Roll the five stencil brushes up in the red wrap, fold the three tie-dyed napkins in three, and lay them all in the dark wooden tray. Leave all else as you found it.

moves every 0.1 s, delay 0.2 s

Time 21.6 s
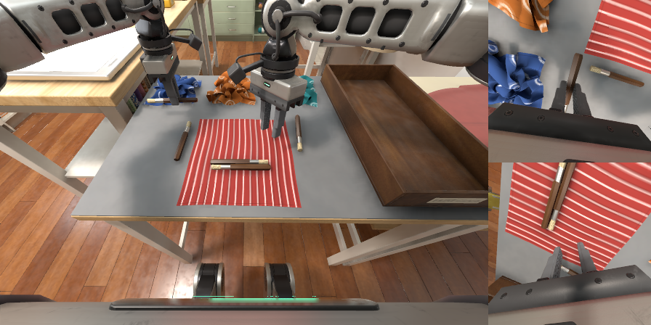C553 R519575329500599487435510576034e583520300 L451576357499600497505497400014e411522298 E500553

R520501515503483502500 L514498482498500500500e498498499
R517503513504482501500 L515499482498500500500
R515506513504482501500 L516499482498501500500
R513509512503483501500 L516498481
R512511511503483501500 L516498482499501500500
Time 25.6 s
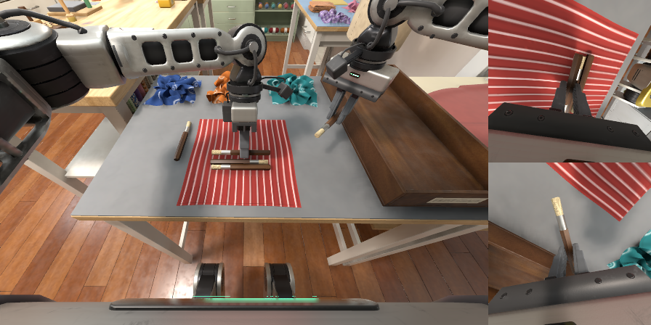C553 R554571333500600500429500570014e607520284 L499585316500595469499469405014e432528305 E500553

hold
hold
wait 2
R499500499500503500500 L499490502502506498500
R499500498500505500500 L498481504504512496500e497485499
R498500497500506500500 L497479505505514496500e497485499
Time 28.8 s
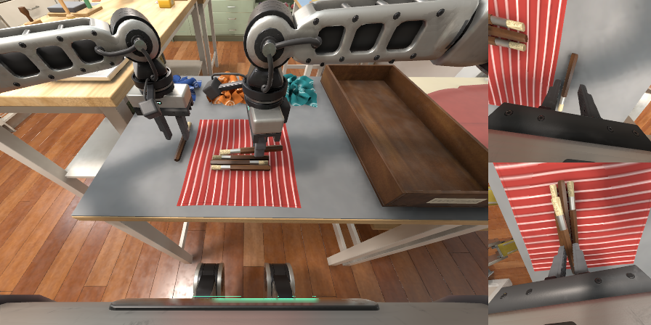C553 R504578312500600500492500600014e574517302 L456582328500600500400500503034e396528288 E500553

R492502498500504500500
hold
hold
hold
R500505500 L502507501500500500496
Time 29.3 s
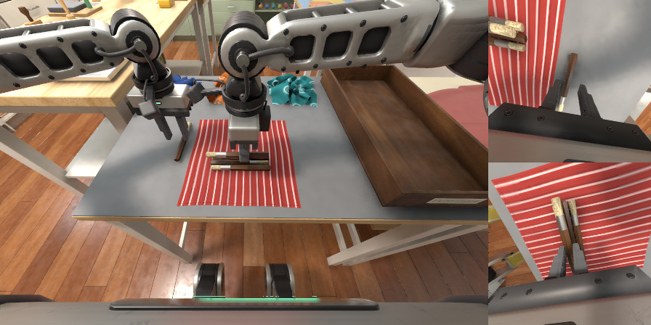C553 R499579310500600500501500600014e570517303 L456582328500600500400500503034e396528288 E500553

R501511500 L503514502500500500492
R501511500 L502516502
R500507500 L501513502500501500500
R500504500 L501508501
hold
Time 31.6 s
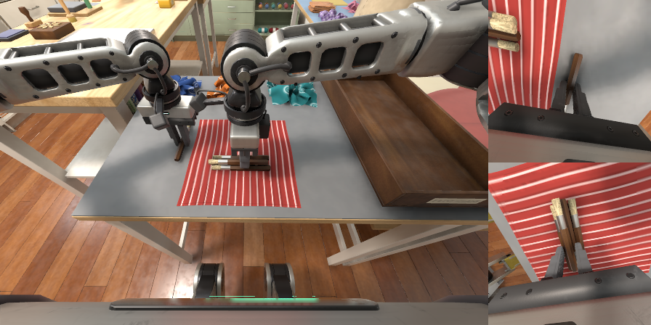C553 R499582310500600499499501600023e570519304 L457588329500600500400500501014e397531289 E500553

R504482499500492500503e506487496 L497482499500490500500
R508487498500491500500e509492496 L498483499500491500500
R513493497500491500503 L499485499500490500500
R520496495500491500500 L501489498499487501500
R527496493500490500500 L504491498498484501500
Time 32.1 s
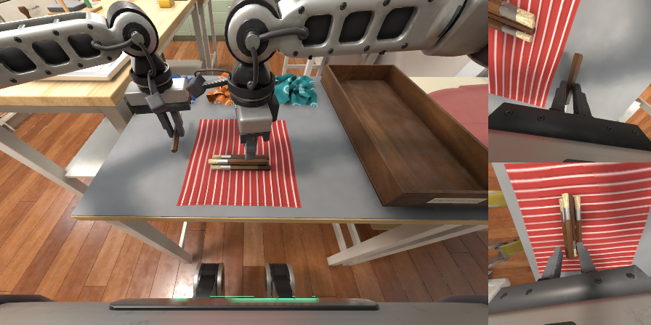C553 R503574310500600500483500599032e575514302 L456578328500600500402500483014e396527288 E500553

R532497491500490500500 L509492496497482500500
R535497490500490500505 L511493494497482500500
R536498489500490500500 L514494494497482501500
R535499489499491500503 L516495493497482501500
R531499490499491499500 L517495493497483501500
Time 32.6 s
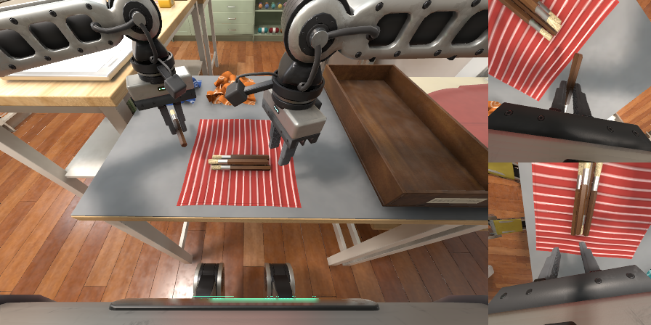C553 R521572305499600501464499593037e593515294 L461574326500600495413497451014e400525291 E500553

R527499490500490499500 L518496493498483501500e512493507
R524500491500490500500 L518497493498482501500
R521500492500491500500 L518499493497482501500
R519500492500491499500 L519500493496483501500
R518500492500490499500 L520502493496485502500
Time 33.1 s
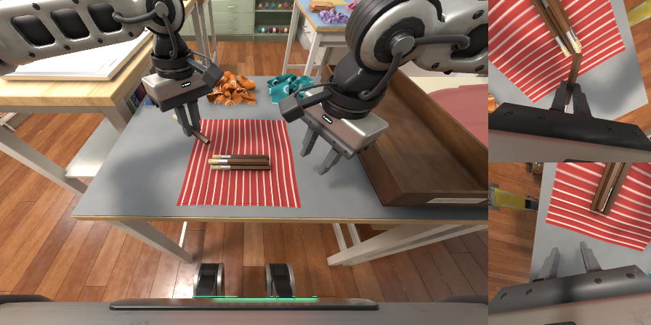C553 R535571299499600501448499585040e606518284 L471572322500599490435492425014e406522295 E500553

R517500492499490500500 L521503493496486502500
R515500493499490500500 L523504493495486502500
R512500494500491500500e510500487 L525506493495485502500
R509500495500491500500e507499490 L525507493496486503500
R505500498 L524507493496486503500
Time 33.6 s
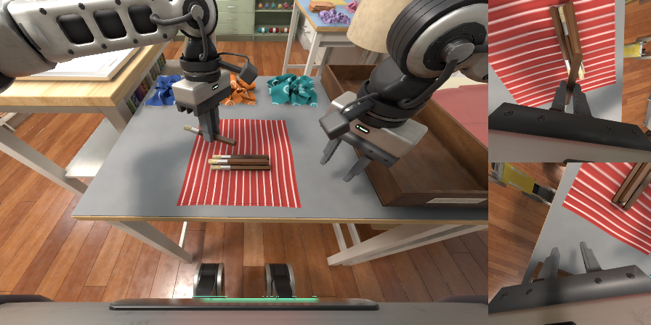C553 R544571295499600500433499574040e614519276 L483574318500598481459483410014e417523300 E500553

L523507494496486503500
L521506494496486503500
L519505495496486503500
L516504496495486503500
L512504497496487504500
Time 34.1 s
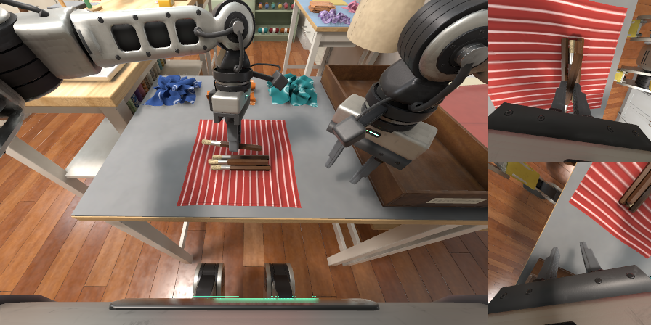C553 R545572295499600500429500571040e615520274 L496578315500596473486473405014e428525304 E500553

L506502498498492503500
hold
L500500500
hold
L500501500
L500505500
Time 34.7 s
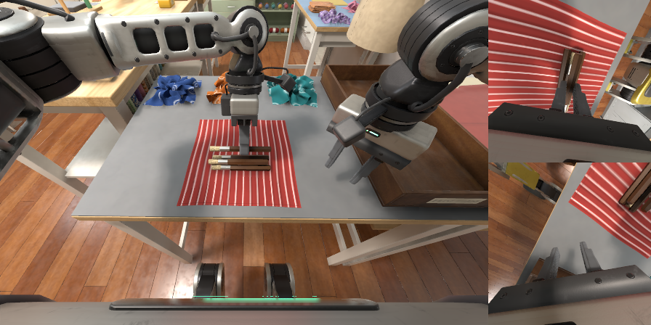C553 R545572295499600500429500571040e615520274 L499579314500595469499469405014e432525305 E500553

L500508501
L500508501
L501505500500500500510
hold
L500501500500500500506
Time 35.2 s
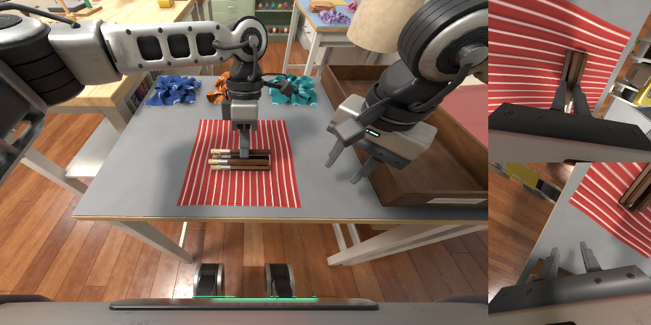C553 R545572295499600500429500571040e615520274 L499582314500595469499469405016e432527305 E500553

hold
hold
hold
hold
hold
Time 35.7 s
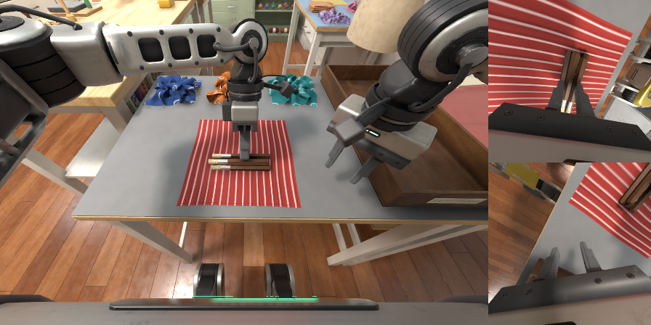C553 R545572295499600500429500571040e615520274 L499582314500595469499469405022e432527305 E500553

hold
R499500499 L499491502501504498500
R498501499500499500503 L498482504502508497503
R498501499 L498480505503510497500
R498501499 L497484504503510497504
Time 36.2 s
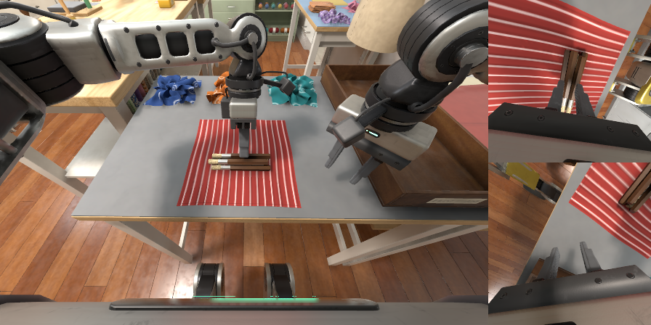C553 R545572295499600500429500570043e615520275 L499578315500596471493471405025e431525305 E500553

R497501498 L492491498504510497500
R497501498 L485497491504510498505
R497501498 L478500484504509498500
R496502498 L472501479504509498505
R493503498 L468501476504510498500e464498487
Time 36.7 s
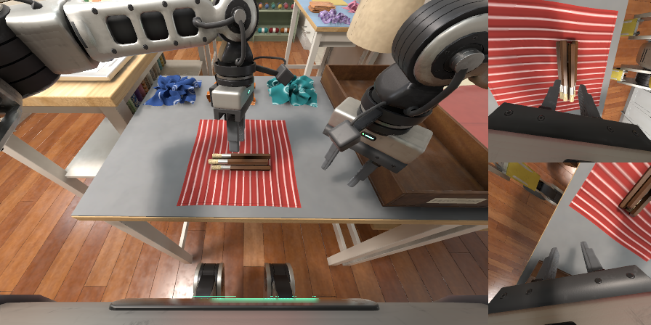C553 R543572294499600500429500570043e614519276 L492574312500598478473479406034e423523302 E500553

R491504497500500499500 L468501475504510498505e463497484
R489506496 L472502476504509499500
R486507496 L476502478503509499500
R484508496 L482503482503510499500
R482509495 L487506485504510499500
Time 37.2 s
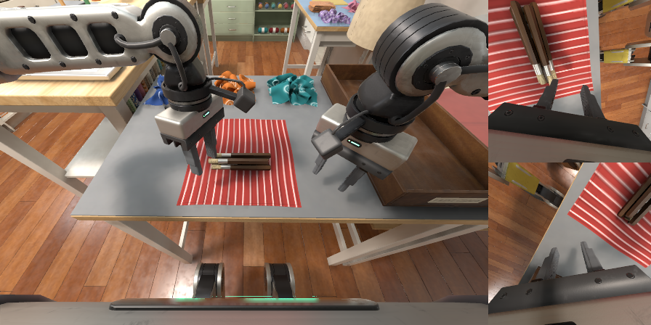C553 R538575292500600500429500570043e609519281 L476574299501599486456488411044e405522294 E500553

R482509495 L489508486504510499500
R482509495 L490510487504510500500
R483509496e484499514 L491510488504509500500
R485508496 L492510490504510500500
R488506497 L494509492504510500500
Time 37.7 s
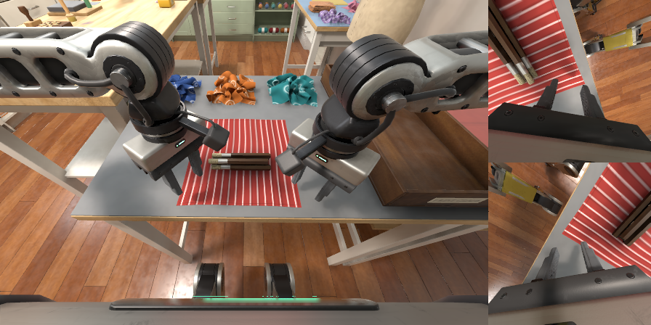C553 R528580289500600500429500570043e600520290 L470579291500600495439496421044e398524290 E500553

R491505498 L496507494503509500500
R495502499 L498503496502505500500
L499501499
hold
L500500500
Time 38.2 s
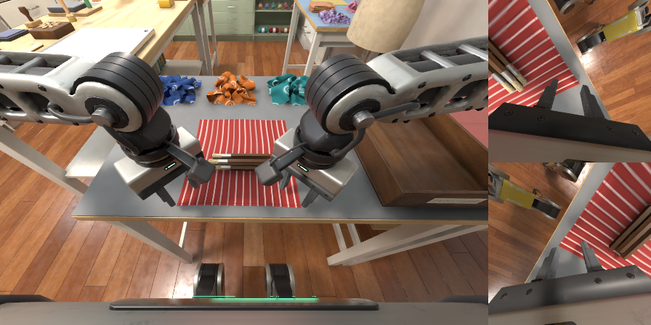C553 R524582288500600500429500570043e595521293 L468582288500600500430500429044e396526288 E500553

R500501500 L500501500500500500497
R500504499 L500504500
R500507499500500500496 L500507500500501499496
R500509500 L500509500
R500510500500500500495 L499510501
R500509500 L499509501
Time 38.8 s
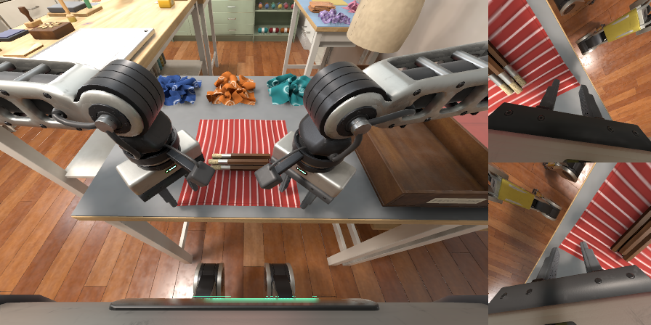C553 R524585288500600500429500570039e595522294 L468585288501600500429500429039e395528288 E500553

R500507500 L500507501
L500504500
L500501500500500500497
hold
hold
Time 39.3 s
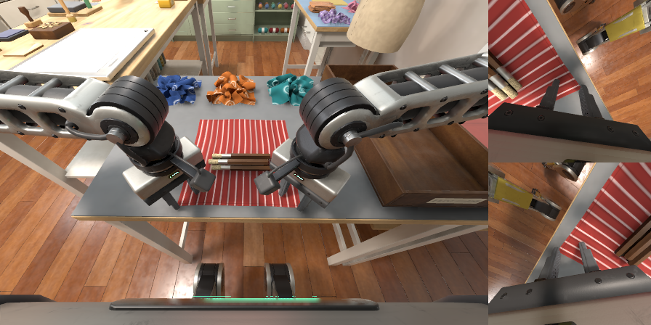C553 R524588288500600500429500570036e595524294 L468588289501600500429500429036e395529288 E500553

hold
hold
R500501500 L500501500
L500502500
R500501500 L500502500
R500502500 L500502500
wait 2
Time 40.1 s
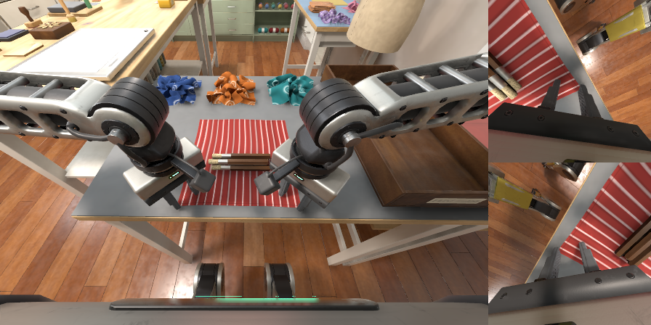C553 R524588288500600500429500570036e595524294 L468588289501600500429500429036e395530288 E500553

R500501500500500500493 L500502500500500500494
R500502500
hold
L500503500
R500502500500500500495 L500502500500500500494
hold
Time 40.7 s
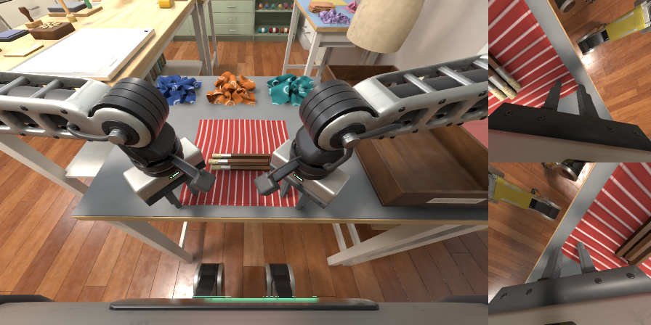C553 R524588288500600500429500570029e595524294 L468588289500600500429500429030e395530288 E500553

hold
hold
R500501500499500500494 L500503500499500500495
L500502500
R500502500 L500502500500500500500
hold
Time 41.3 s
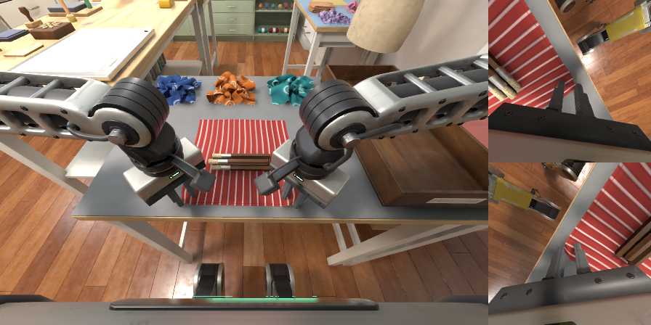C553 R524588288500600500429500570019e595525294 L468588289500600499430500429020e395530288 E500553

R501502499500500500495 L500502500500500500494
hold
hold
hold
R500502500500500500496 L499503500500500500496
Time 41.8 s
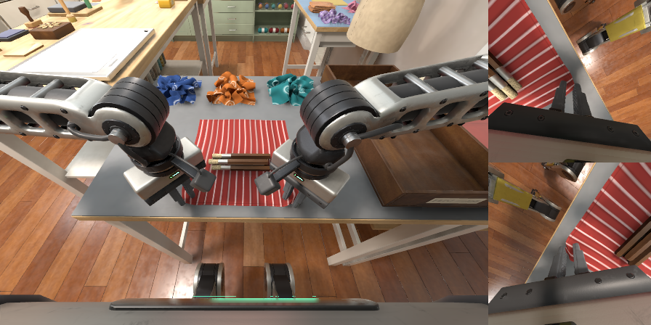C553 R524588288500600500429500570014e596525294 L468588289501600500430500429014e395530288 E500553

hold
hold
R501503499
R501502499499500499496 L500502499499500500496
hold
R500502500500500500504
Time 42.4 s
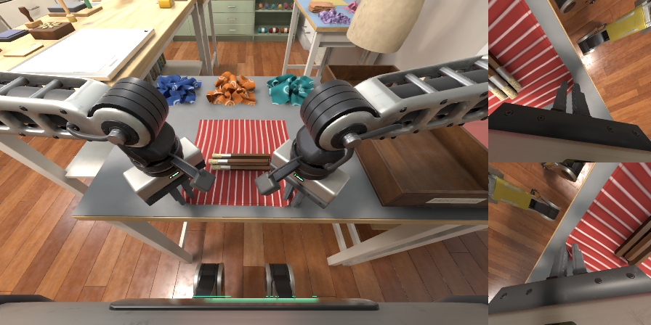C553 R524588288499600501429499570004e596525294 L468588289501600500429501429005e395530288 E500553

L500503500
R501503500500500500495 L499503500500500501495
hold
hold
L500502499
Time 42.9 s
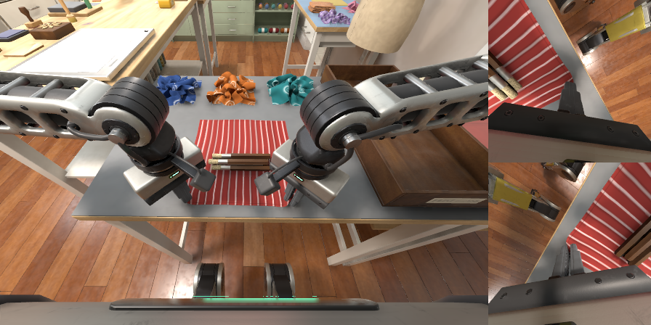C553 R524588288499600501429499570002e596525294 L468588289500600500429500429000e395530288 E500553

R501502499
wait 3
R501499500499499499500 L499499500
R501495501 L499495501
R500490502 L500491502
R500488503 L500489502
R501490503 L500490502
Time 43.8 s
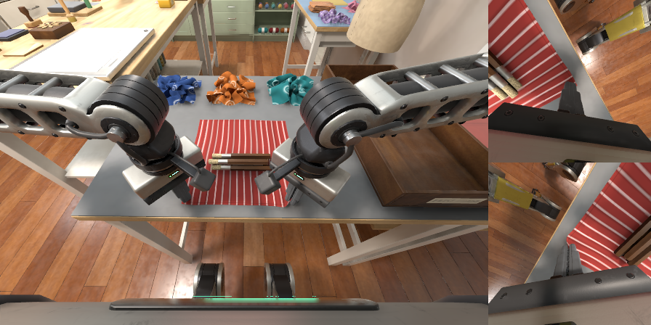C553 R524587288500600500428500570002e596523294 L467587289500600500429500429000e395528288 E500553

R501493502499500499500 L500493502
R500496501 L500496501
hold
hold
hold
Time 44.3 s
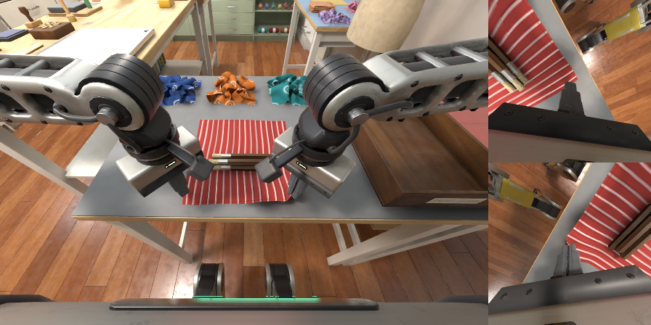C553 R524583289501600499428501570002e596522293 L467583290500600500429500429000e395527288 E500553

L504502501500500500522
L507503502500499500540
L507504502500499500540
L506505502500500500516
L505507502
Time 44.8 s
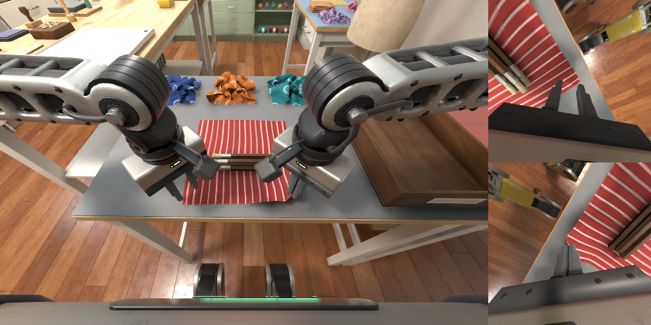C553 R524583289501600499428501570002e595522293 L470584291500600500430500428040e398527290 E500553

L503509501
L502509500
L501507500
L501504501
hold
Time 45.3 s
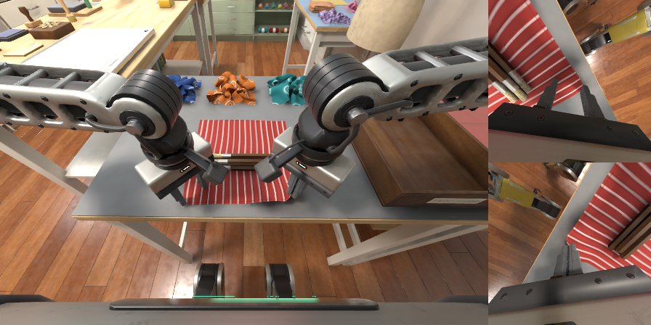C553 R524583289501600499428501570002e595522293 L471588291500600500430500429044e399530291 E500553

hold
hold
L500501500
L500502500
L500503500
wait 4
L500503500500500500493
R500500500
hold
hold
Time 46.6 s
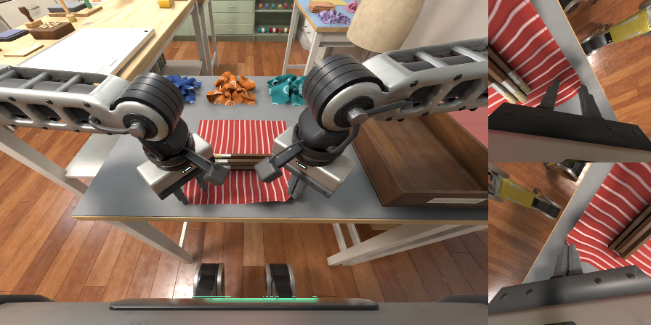C553 R524583289501600499428501570002e595522293 L471588291500600500430500429038e399530291 E500553

L500503500500500500494
hold
L500503500500500500494
hold
L500503500500500500493
hold
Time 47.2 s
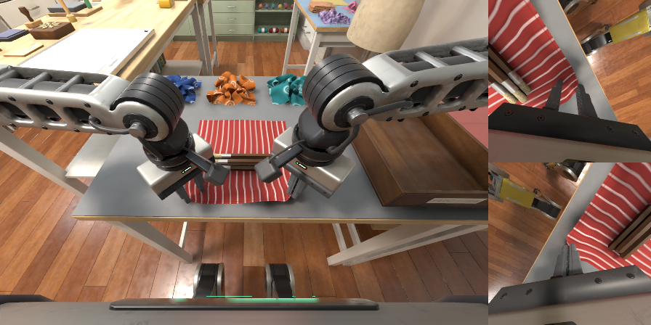C553 R524583289501600499428501570002e595522293 L471588291500600500430500429027e400530291 E500553

L500503500500500500495
hold
L500503500500500500493
hold
L500503500500500500497
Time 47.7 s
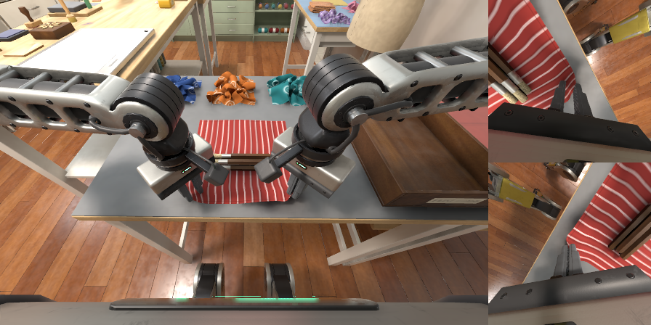C553 R524583289501600499428501570002e595522293 L471588291500600500430500429010e400530292 E500553

hold
L500503500500500500495
hold
hold
hold
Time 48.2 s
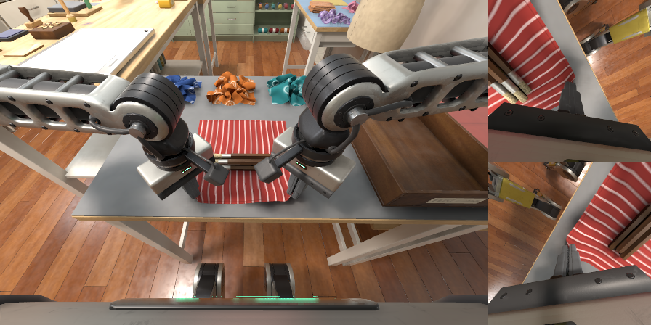C553 R524583289501600499428501570002e595522293 L472588291500600500430500429000e400530292 E500553

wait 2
L499499500
L499495500
L499490500
L499488500
L499489500
L499492500
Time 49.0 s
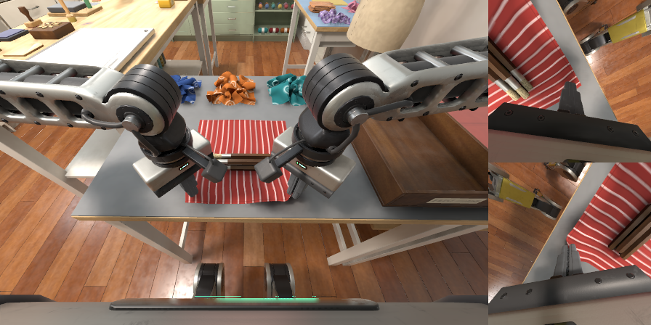C553 R524583289501600499428501570002e595522293 L471585291500600500430500429000e399528291 E500553

L499496500
L500499500
hold
hold
L501500499500508499511
L503500498500516499522
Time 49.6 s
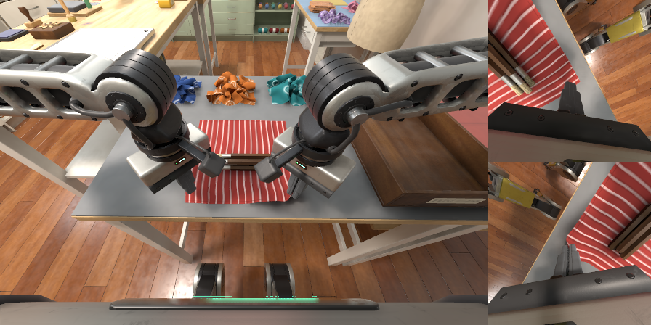C553 R524583289501600499428501570002e595522293 L471583291500600500430500429000e399527291 E500553

L505500498500518500500
L506501498500518500512
L506501497500518500500
L505501496500518500511
L505501497500518500500
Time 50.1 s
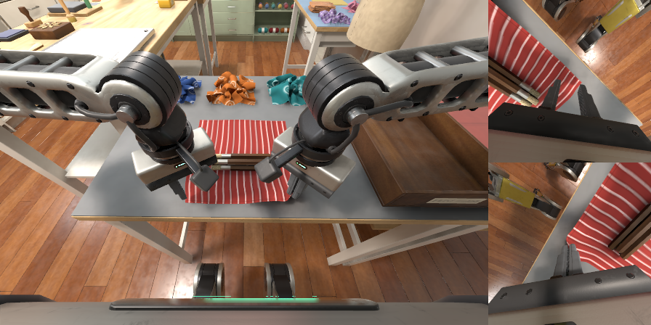C553 R524583289501600499428501570002e595522293 L473583290501600500411500455034e401528292 E500553

L505501497500518500511
L504501498500518500500
L503501498500516500500
L502505499500511500500
L501509499500505500500
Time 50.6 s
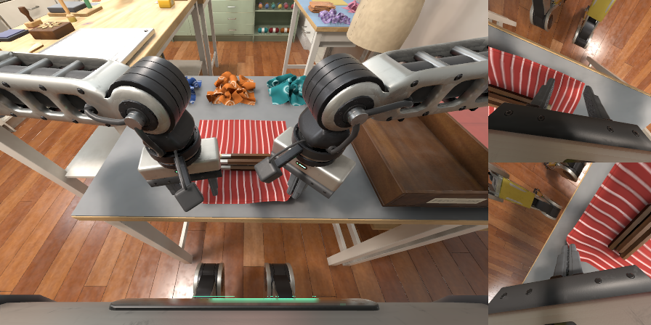C553 R524583289501600499428501570002e595522293 L476583288500600500401500488056e404528294 E500553

L500512499500502500500e501504501
L500511499500502500500e501503500
L501506500e500501501
L500502500
hold
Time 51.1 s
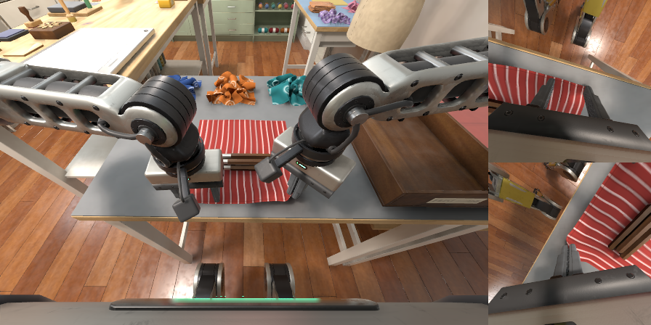C553 R524583289501600499428501570002e595522293 L476588288500600500400500494056e404530295 E500553

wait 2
L500501500
L500502500
hold
L500502500
hold
L500503500499500500492
hold
L500502500
hold
